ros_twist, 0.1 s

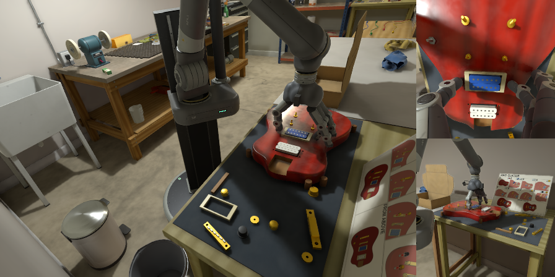R 427 280 929, 0 0 -100, 74 67 0, 99, tips 0 -63 176, 30 103 172, 0 59 178, -30 103 173. Base. Camera 995 -121 1386, -81 13 -58, 24 96 -11

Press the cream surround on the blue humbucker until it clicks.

twist: {linear: {x: -0.010, y: 0.002, z: 0.050}, angular: {x: 0.00, y: 0.00, z: 0.00}}
gripper: {position: 0.091}
thumb: {thumb_x: 0.000, thumb_y: 0.078, thumb_z: -0.001}
index: {index_x: 0.000, index_y: 0.000, index_z: 0.000}
middle: {middle_x: 0.000, middle_y: -0.041, middle_z: 0.001}
ring: {ring_x: 0.000, ring_y: 0.000, ring_z: 0.000}
cmd_vel: {linear: {x: 0.000, y: 0.000}, angular: {z: 0.00}}
